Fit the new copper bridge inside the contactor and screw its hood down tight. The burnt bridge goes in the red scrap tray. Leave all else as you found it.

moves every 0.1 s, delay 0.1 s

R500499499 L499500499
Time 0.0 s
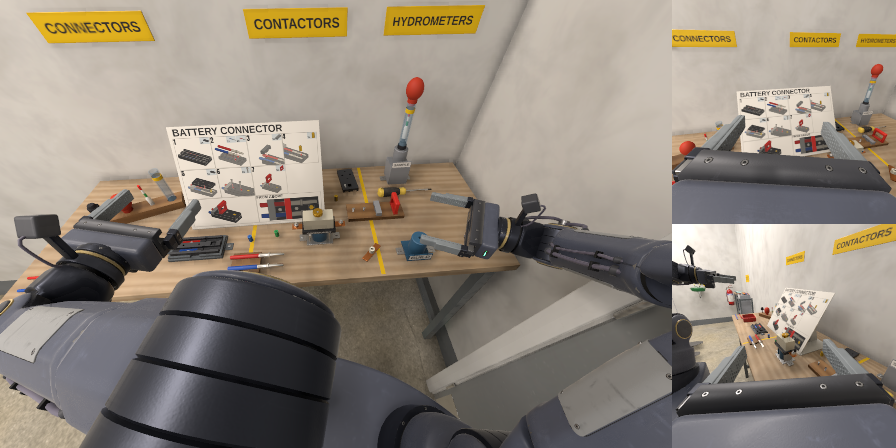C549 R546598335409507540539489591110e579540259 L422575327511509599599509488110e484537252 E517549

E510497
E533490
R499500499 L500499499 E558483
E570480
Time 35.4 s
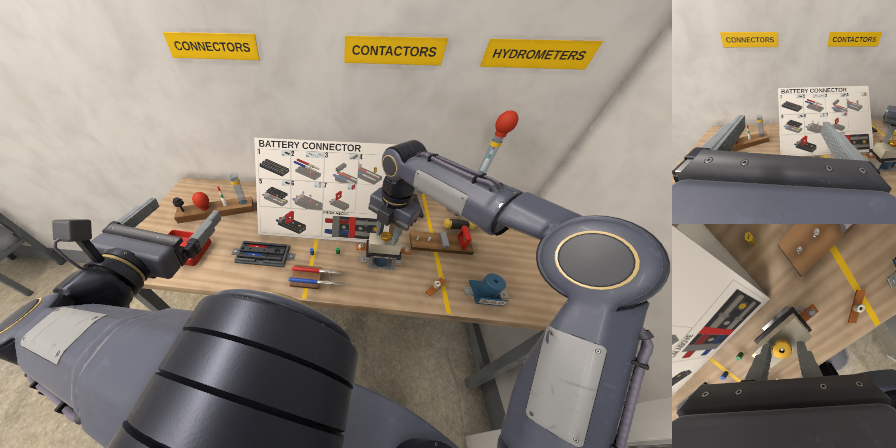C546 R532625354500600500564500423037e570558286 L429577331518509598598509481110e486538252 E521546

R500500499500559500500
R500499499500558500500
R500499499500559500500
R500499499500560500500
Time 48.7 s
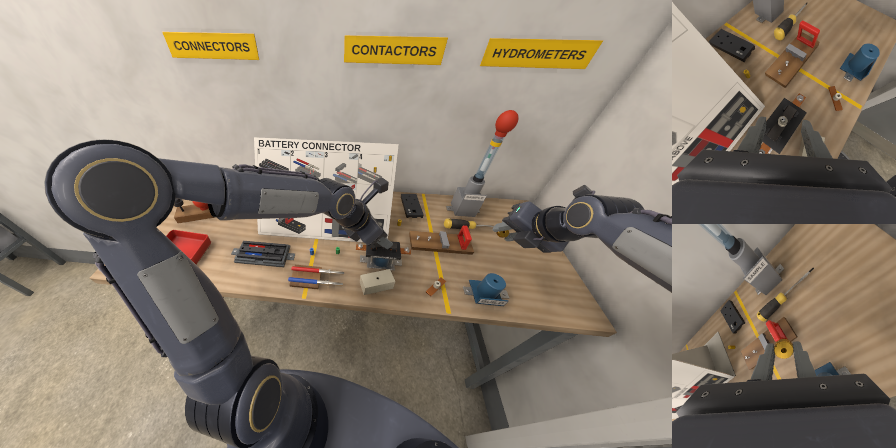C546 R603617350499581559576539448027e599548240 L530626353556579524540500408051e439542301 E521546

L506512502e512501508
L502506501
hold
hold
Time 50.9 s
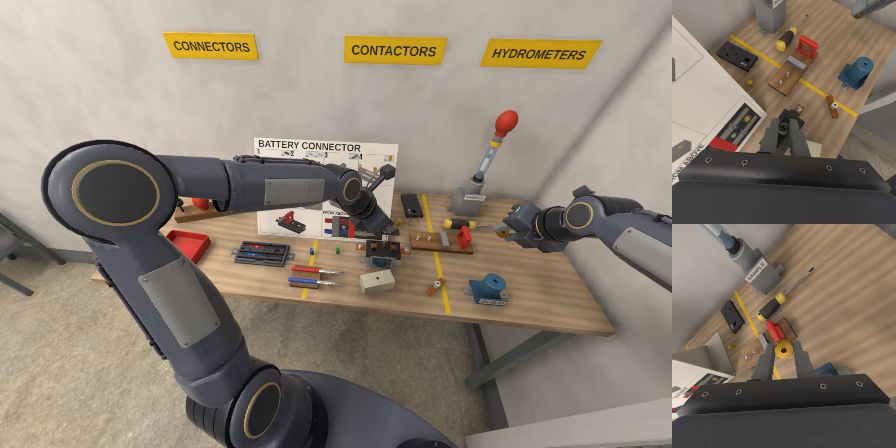C546 R603617350499581559576539448027e599548240 L531615355556579525541500409014e440540296 E521546

L453487503500492499500
L444496503500490499500
L439503504500489500500
L438506504500489501500
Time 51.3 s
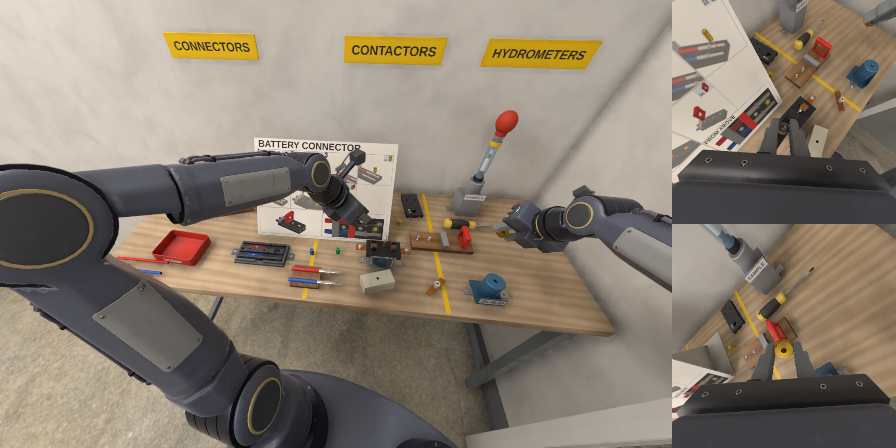C546 R603617350499581559576539448027e599548240 L513609356553578532551500414014e432538282 E521546

L439507504500489501500
L438508503500489501500
L438507503500489500500
L438507503500489500500
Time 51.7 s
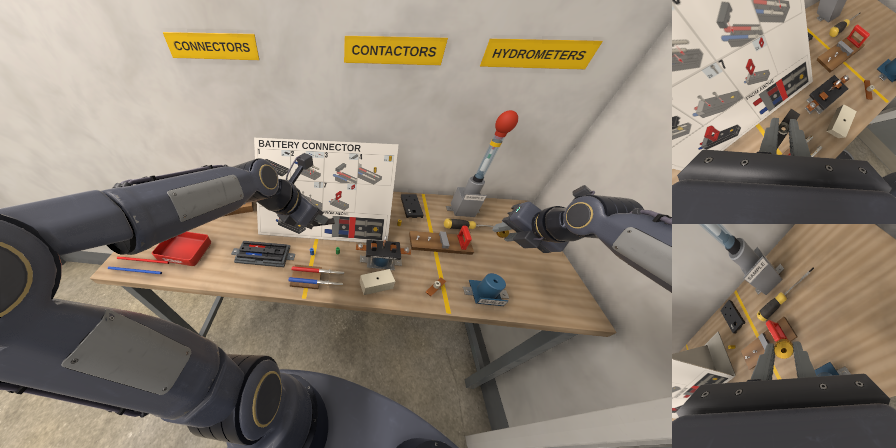C546 R603617350499581559576539448027e599548240 L486612359547579540565500424014e429537268 E521546

L439507504500489501500
L437508504500489501500
L438507503500489500500
L438507503500488500500
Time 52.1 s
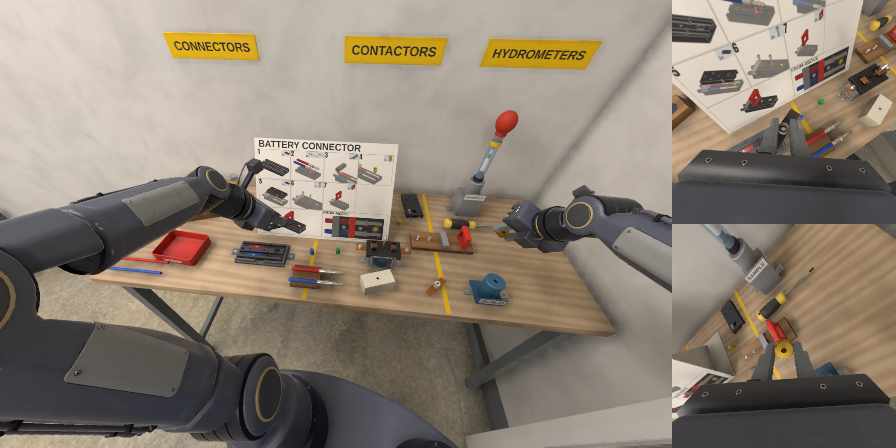C546 R603617350499581559576539448027e599548240 L459615361540579547577500436014e430537262 E521546

L437507503500488500500
L438507503500489500500
L438507503500489501500
L438507503500489501500
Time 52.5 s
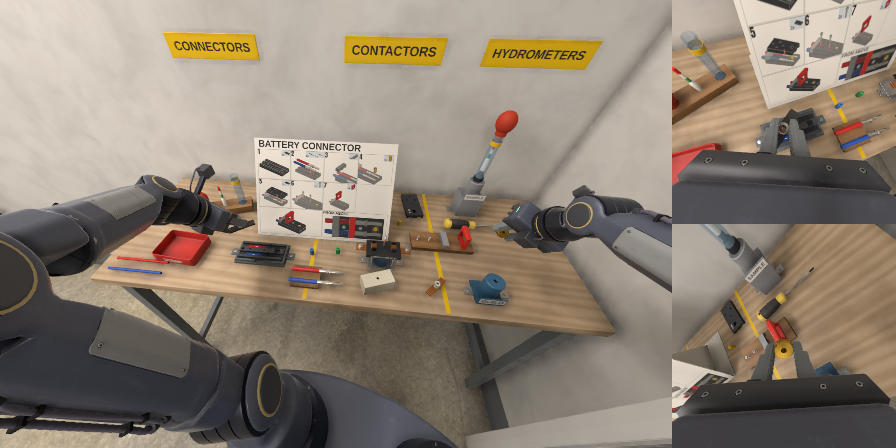C546 R603617350499581559576539448027e599548240 L432619363532578553586499450014e431536265 E521546

L438507503500489500500
L439508502500489500500
L442509502500489501500
L447511502500490501500
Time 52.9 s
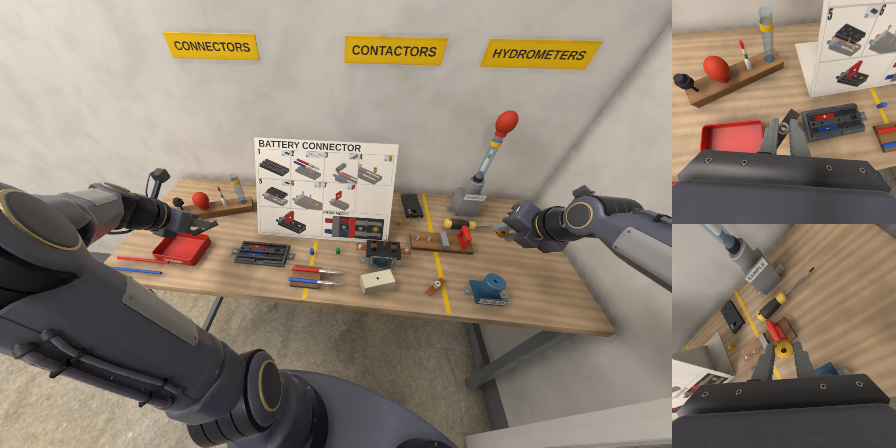C546 R603617350499581559576539448027e599548240 L405622365522579558593499464014e431537276 E521546

L455513501500492500500
L465516501500494500500
L476517501501495500500
L487515500
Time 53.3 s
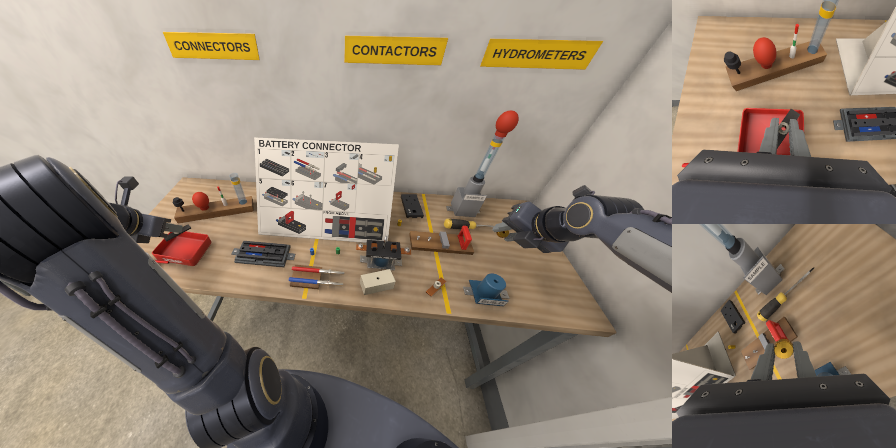C546 R603617350499581559576539448027e599548240 L385628366515579560597500476014e428541289 E521546

L495511499500499501500
L500506498
hold
hold
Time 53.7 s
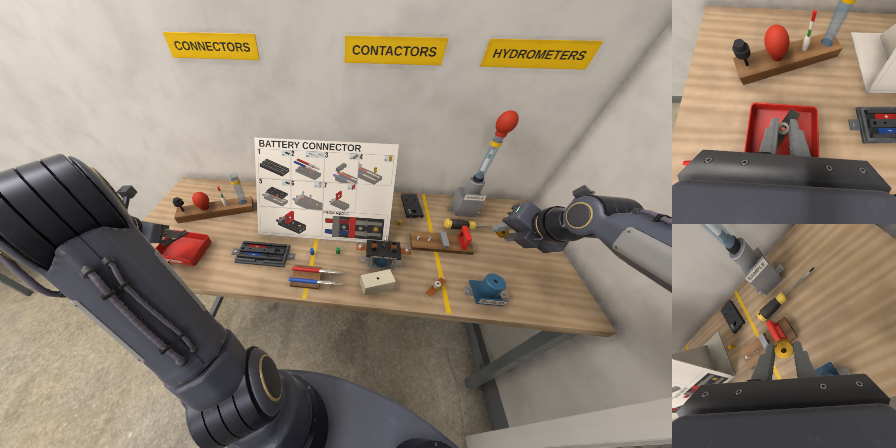C546 R603617350499581559576539448027e599548240 L381634367513579560598500479014e426543293 E521546

hold
L500499500
hold
L500502499
L500508499
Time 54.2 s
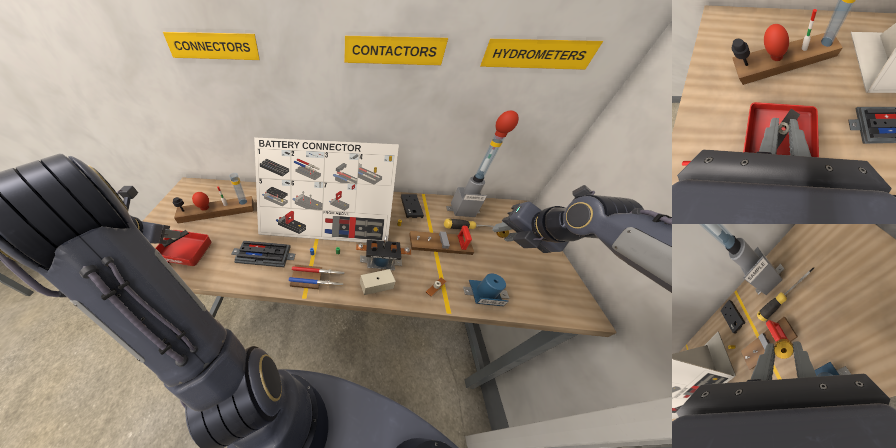C546 R603617350499581559576539448027e599548240 L381634367513579560598500479014e426543293 E521546

L500514500
L501519500
L501520500
L500519499
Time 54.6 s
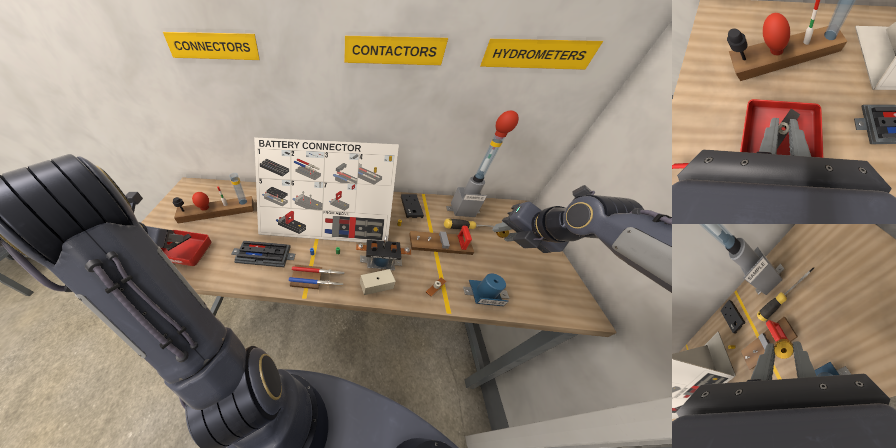C546 R603617350499581559576539448027e599548240 L382640367513579560598500479014e425545297 E521546

L500516499
L500511499
L501506500
hold
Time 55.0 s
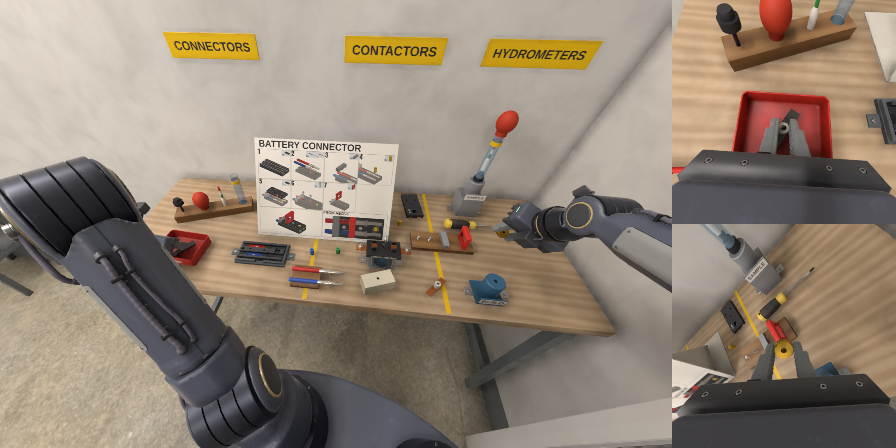C546 R603617350499581559576539448027e599548240 L382647367513579560598500479014e423548300 E521546

hold
L500500499500500499522
hold
hold
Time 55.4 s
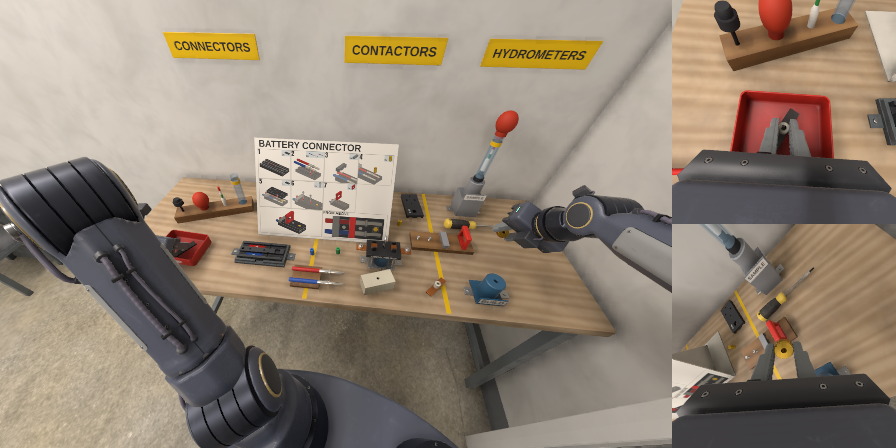C546 R603617350499581559576539448027e599548240 L382648367513579560598500479014e422548301 E521546

hold
hold
hold
L500497498
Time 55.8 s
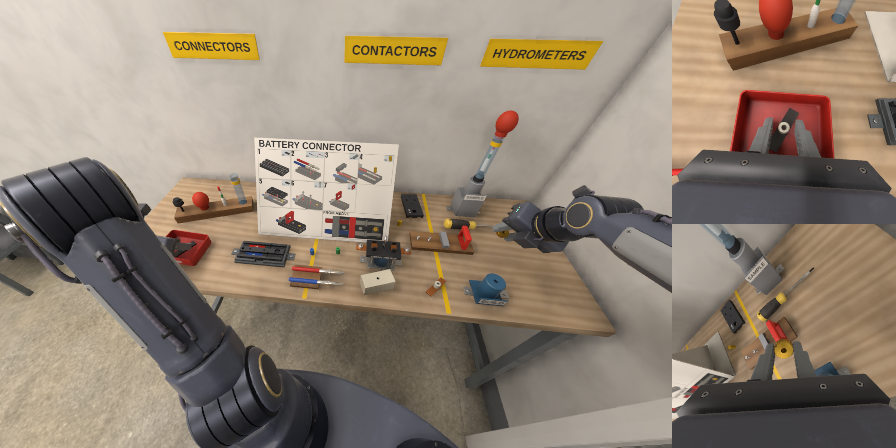C546 R603617350499581559576539448027e599548240 L382648367513579560598500479037e422548301 E521546

L500490496
L500482494
L500476493
L504475492500501500500
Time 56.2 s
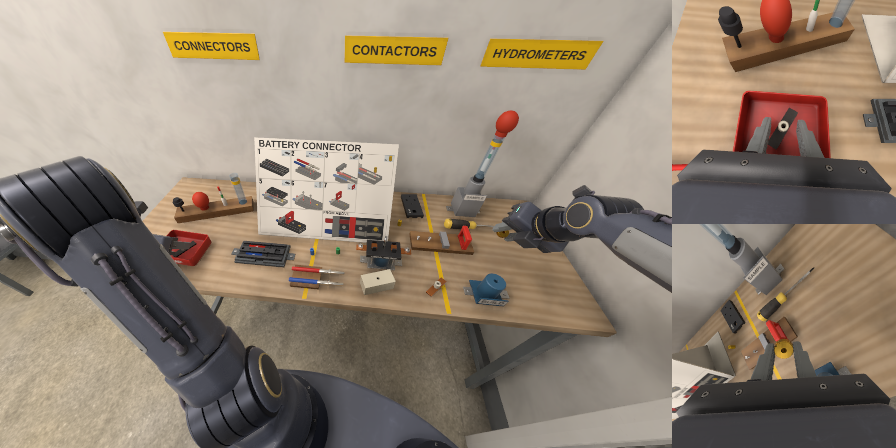C546 R603617350499581559576539448027e599548240 L381644366513579560598500479036e423547298 E521546

L516479491500504500500
L532484490500507499500
L548490488500510498500
L558495488500512497500
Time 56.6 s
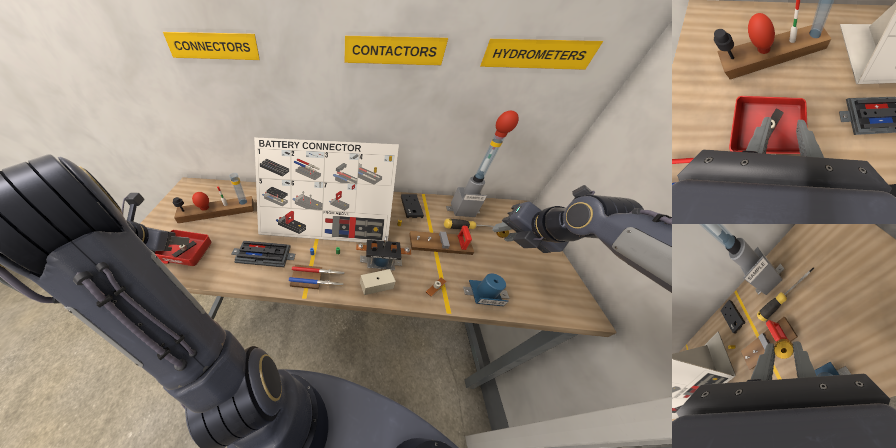C546 R603617350499581559576539448027e599548240 L389635362517579559596499473036e427541289 E521546

L563497488500514497500
L566498487500514497500
L566498486500514497500
L564498487499514497500
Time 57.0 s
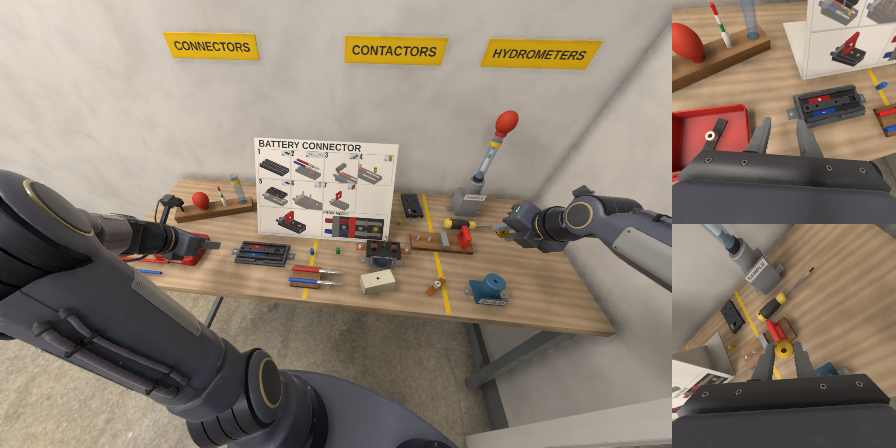C546 R603617350499581559576539448027e599548240 L415634357531578555589496455036e431537276 E521546

L565498487499514497500
L565498487499514497500
L564498487499514497500
L564498487499514497500
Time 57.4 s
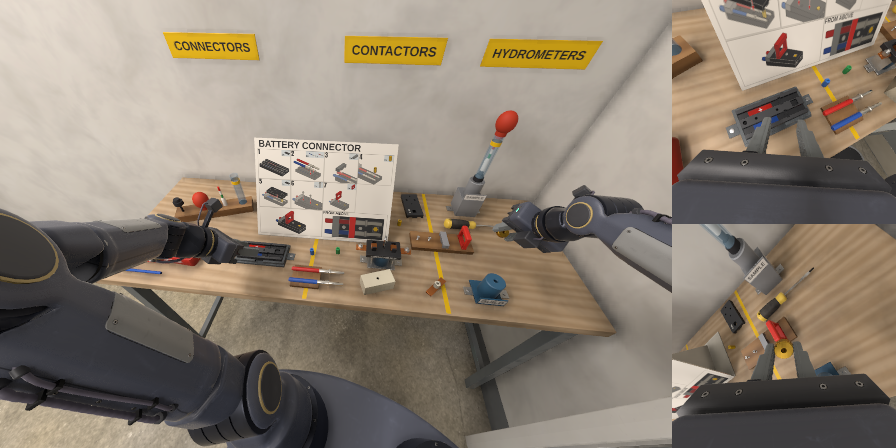C546 R603617350499581559576539448027e599548240 L444633351545577546578492438036e431536267 E521546

L564498486499513498500
L565497486499513498500
L563497487500513498500
L564497487500513498500
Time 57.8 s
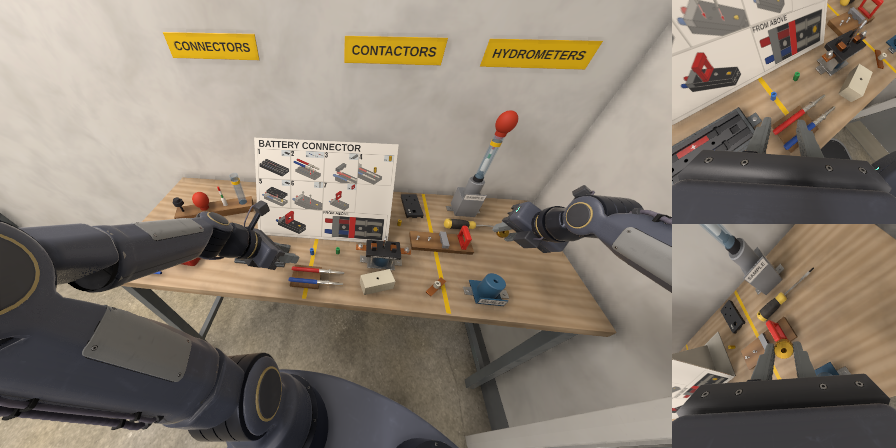C546 R603617350499581559576539448027e599548240 L472633345555576534563488424036e430537267 E521546

L564497487500512498500
L564497487500511499500
L563497488500511500500
L563496488500510500500
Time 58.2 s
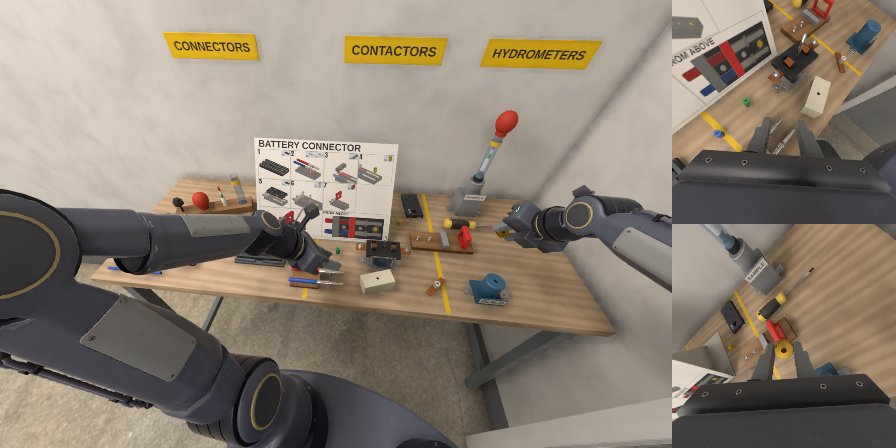C546 R603617350499581559576539448027e599548240 L500632339561576523548488413036e430537276 E521546

L564495488501509500500
L562494489503508501500
L563494490504507502500
L561495492504505503500
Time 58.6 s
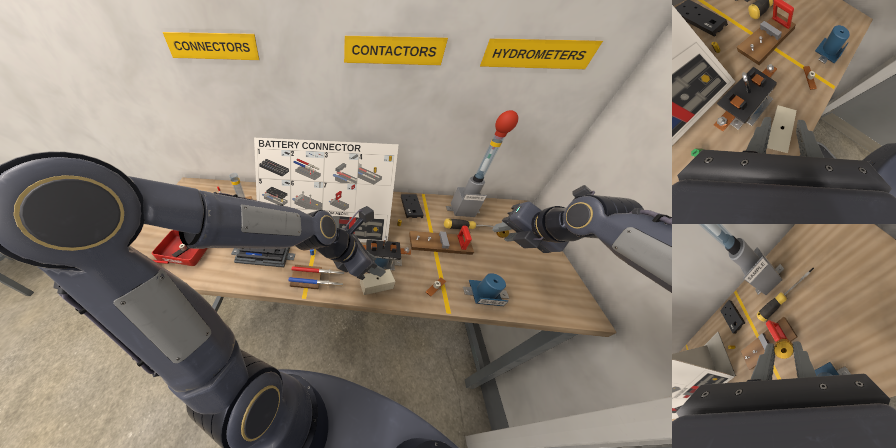C546 R603617350499581559576539448027e599548240 L527631334563576516535490407036e439538290 E521546

L556497493505504503500
L549500494505503502500
L539505495503502502500e544501499
L530510498502502501500e539502498
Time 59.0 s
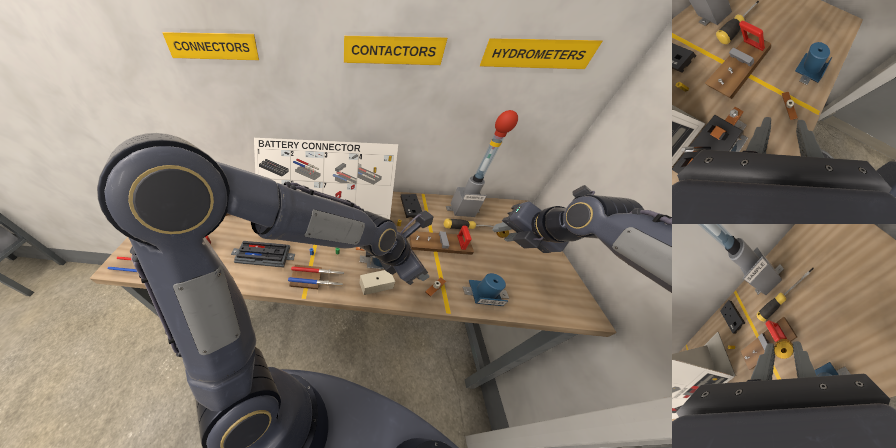C546 R603617350499581559576539448027e599548240 L551630330560578517529498404036e459537295 E521546

L517511500e525504502
L507510501e513504505
L502506501e506503505
Le502501503
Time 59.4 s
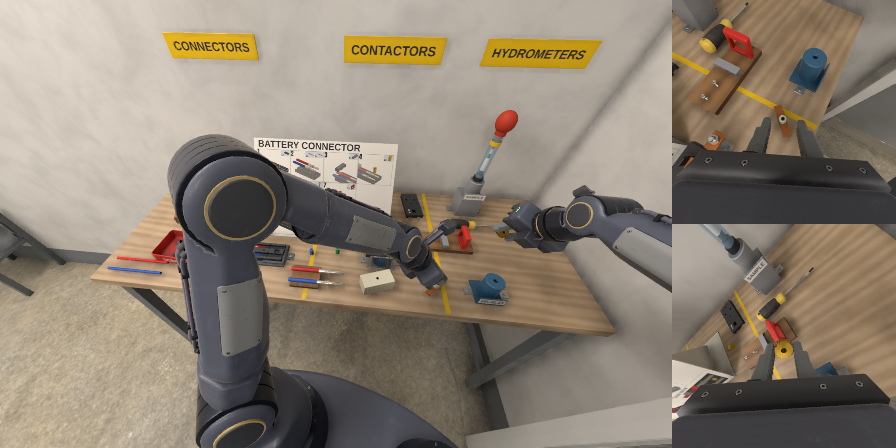C546 R603617350499581559576539448027e599548240 L561634330560579517528500404036e471538294 E521546

hold
hold
hold
L501505500
L504511501
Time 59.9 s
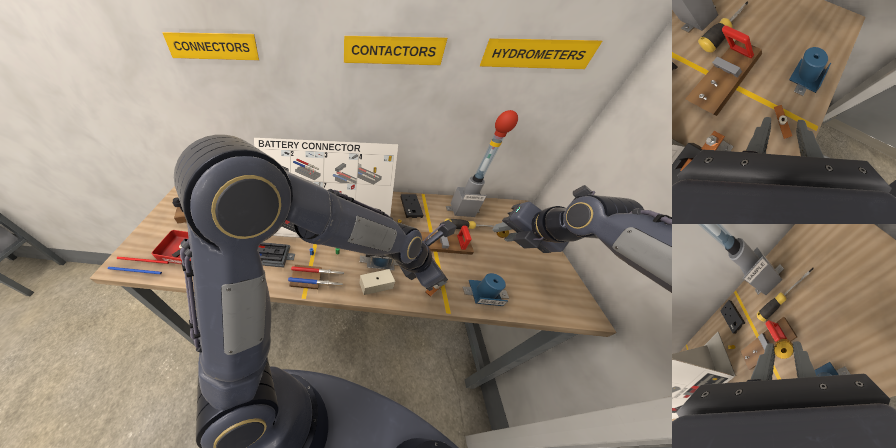C546 R603617350499581559576539448027e599548240 L561635330560578517528500404036e471539295 E521546

L507517502
L509520502
L509520502
L508518502501500501500
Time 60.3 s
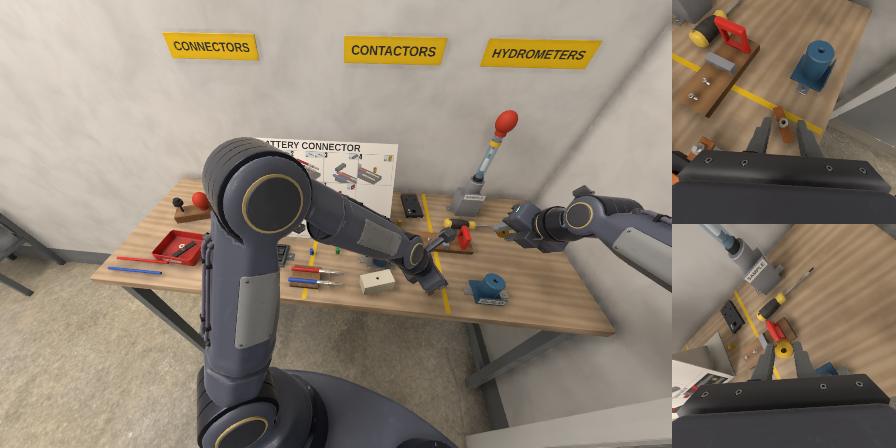C546 R603617350499581559576539448027e599548240 L564642331560578517528500404036e477542299 E521546

L505513502
L503508501
L501503500
hold
